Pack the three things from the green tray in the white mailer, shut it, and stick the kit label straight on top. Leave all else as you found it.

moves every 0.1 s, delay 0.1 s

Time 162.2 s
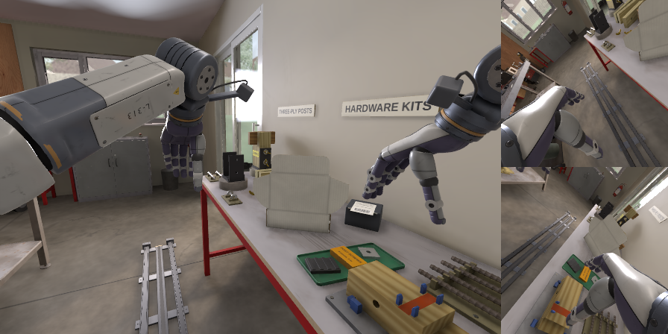C512 R564537346500600500461500592096t515488623i521606624m504606625r487607622l472604602e624526269 L471533371500600500539500408096t515512623i521394624m504394625r487393622l472396602e442520283 E477512

hold
R500499500 L500499500
R500497500e500497500 L500497500e500497500
R500493500e500493500 L500493500e500493500
R500490500e500489500 L500489500e499489500
R500486500e500486500 L500486500e499486500
R500483500e500483500 L500483500e499483500
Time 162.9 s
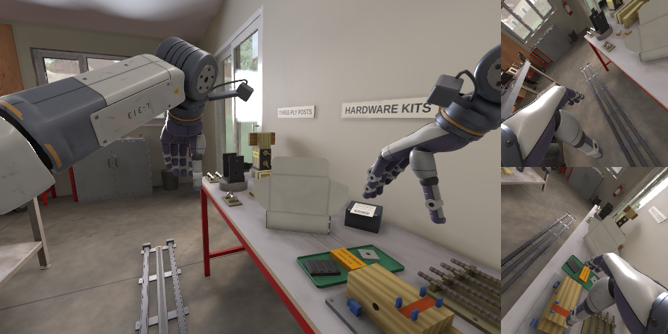C512 R564537346500600500461500592096t515488623i521606624m504606625r487607622l472604602e624525269 L471533371500600500539500408096t515512623i521394624m504394625r487393622l472396602e443520283 E477512

R500480500e500480500 L500480500e500480500
R500477500e500477500 L500477500e502477500
R500473500e499475500 L500474500e504476499
R500473500e499476500 L500473500e504477499
R500475500e499477500 L500475500e503477500
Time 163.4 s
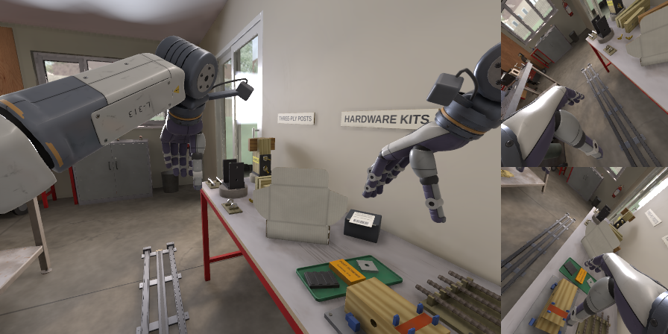C512 R564536346500600500461500592096t515488623i521606624m504606625r487607622l472604602e623525269 L471532371500600500539500408096t515512623i521394624m504394625r487393622l472396602e443520283 E477512

R500479500e500478500 L500478500e500478500
R500478500e500478500 L500478500e500478500
R500477500e500477500 L500477500e501478500
R500479500e500478500 L500479500e499478500
R500479500e500478500 L500479500e499478500
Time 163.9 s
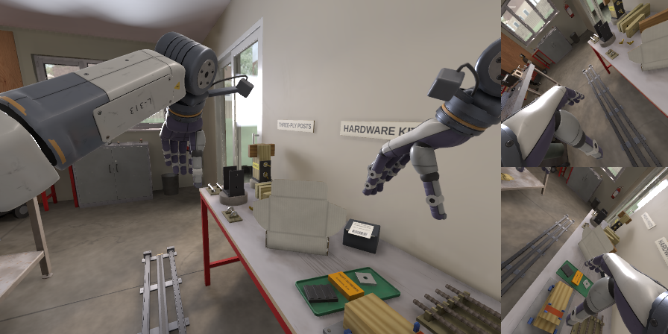C512 R564535346500600500461500592096t515488623i521606624m504606625r487607622l472604602e623524269 L471531371500600500539500408096t515512623i521394624m504394625r487393622l472396602e444520283 E477512

R500478500e500478500 L500478500e500478500
R500478500e500478500 L500478500e500478500
R500479500e501479500 L500479500e499478500
R500478500e500478500 L500478500e500478500
R500478500e500478500 L500478500e500479500
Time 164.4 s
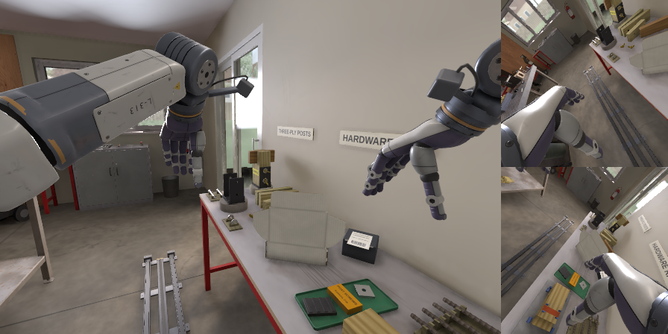C512 R564536346500600500461500592096t515488623i521606624m504606625r487607622l472604602e623524269 L471531371500600500539500408096t515512623i521394624m504394625r487393622l472396602e444520283 E477512

R500478500e500478500 L500478500e500479500
R500479500e500479500 L500480500e499479500
R500479500e500479500 L500479500e500479500
R500479500e500479500 L500479500e500479500
R500479500e500479500 L500479500e500479500
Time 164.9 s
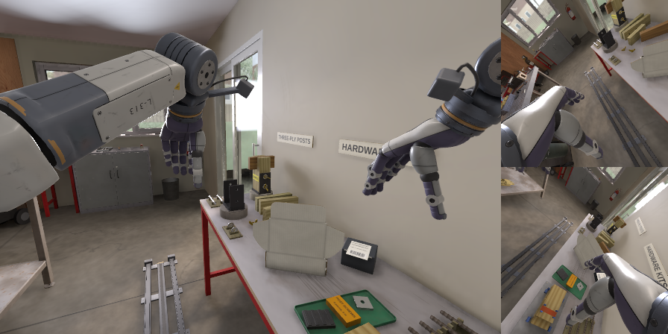C512 R564536346500600500461500592096t515488623i521606624m504606625r487607622l472604602e623524269 L471531371500600500539500408096t515512623i521394624m504394625r487393622l472396602e444520283 E477512

R500479500e500479500 L500479500e500479500
R500479500e500479500 L500479500e500479500
R500480500e500480500 L500479500e500479500
R500480500e500479500 L500479500e500479500
R500479500e501479500 L500479500e500479500
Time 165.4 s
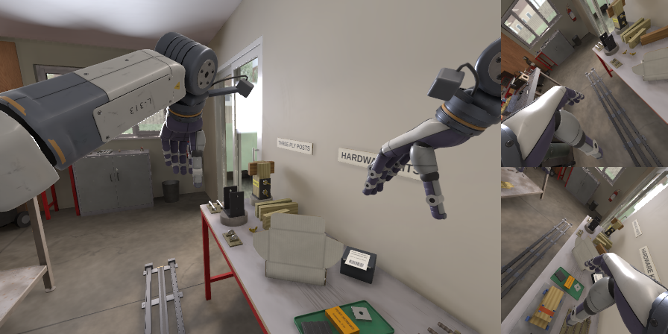C512 R564535346500600500461500592096t515488623i521606624m504606625r487607622l472604602e623524269 L471531371500600500539500408096t515512623i521394624m504394625r487393622l472396602e444520283 E477512

R500480500e501480500 L500480500e499479500
R500478500e500479500 L500479500e500478500
R500479500e500479500 L500479500e500479500
R500480500e500480500 L500480500e500480500
R500480500e500480500 L500480500e500480500
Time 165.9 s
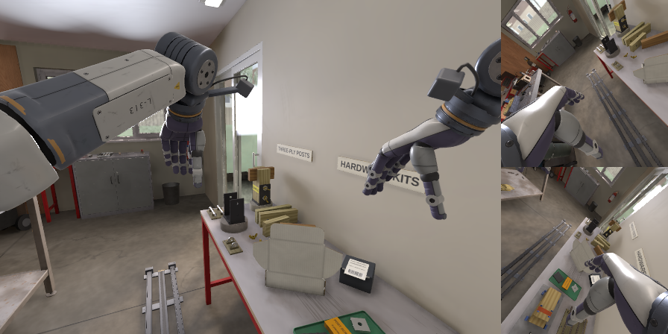C512 R564535346500600500461500592096t515488623i521606624m504606625r487607622l472604602e623524269 L471531371500600500539500408096t515512623i521394624m504394625r487393622l472396602e444519283 E477512

R500480500e500480500 L500480501e499480500
R500478500e500478500 L500478500e500479500
R500479500e500478500 L500479500e500479500
R500478500e500478500 L500478500e500478500
R500479500e501478500 L500479500e499478500
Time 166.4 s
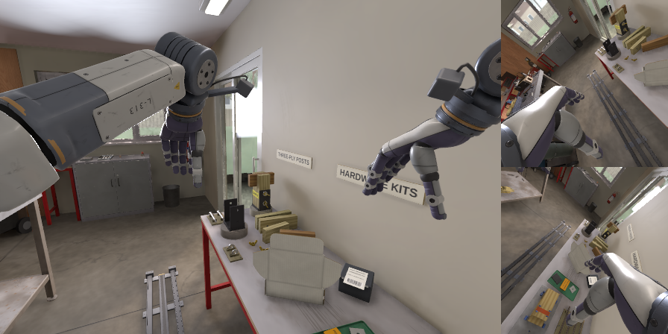C512 R564536346500600500461500592096t515488623i521606624m504606625r487607622l472604602e623524269 L471531371500600500539500408096t515512623i521394624m504394625r487393622l472396602e444520283 E477512

R500478500e500478500 L500478500e500477500
R500479500e500479500 L500479500e500479500
R500478500e500479500 L500478500e501479500
R500479500e500479500 L500479500e500479500
R500481500e501480500 L500481500e498479500
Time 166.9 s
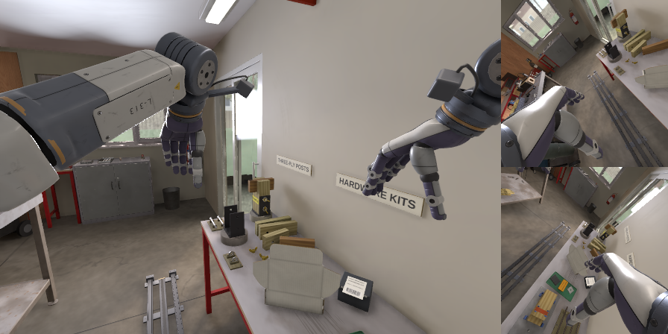C512 R564536346500600500461500592096t515488623i521606624m504606625r487607622l472604602e623524269 L471531371500600500539500408096t515512623i521394624m504394625r487393622l472396602e444520283 E477512

R500484500e502482500 L500484500e495480501
R500487500e502485500 L500487500e494483501
R500491500e501490500 L500491500e497489501
R500494500e500494500 L500494500e499494500
hold
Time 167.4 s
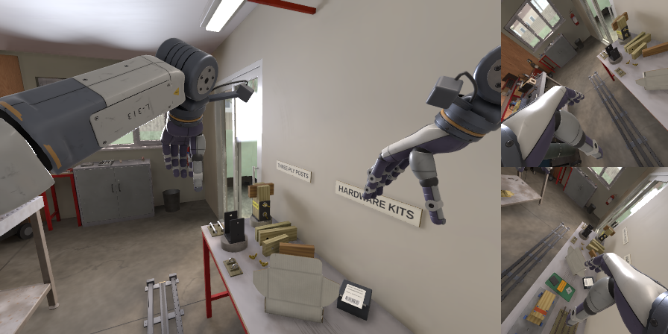C512 R564538346500600500461500592096t515488623i521606624m504606625r487607622l472604602e624526269 L471533371500600500539500408096t515512623i521394624m504394625r487393622l472396602e442520284 E477512

hold
hold
L500499500 B500500499
B502500495
B504500488
B506500479
